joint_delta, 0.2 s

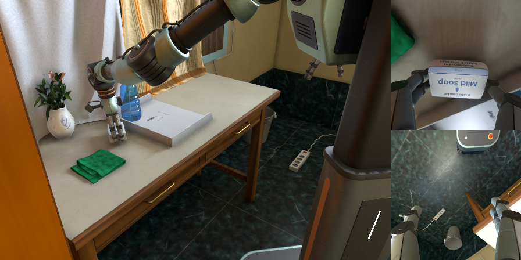R joints 27 0 88 0 -115 -90, 545 -237 161, 0 0 -100, 0 100 0, 126, tips 0 -75 146, 12 74 147, -12 74 147. L joints 11 50 50 57 -77 158, 391 634 34, 1 -10 -99, 98 18 0, 87, tips 0 55 145, 12 -49 146, -12 -49 146. Torso joints 775. Camera -599 475 588, 86 -12 -50, -13 -99 0

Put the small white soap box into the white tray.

R500500501501500500500 L444557609562468553485t500489500i500510500m500510500
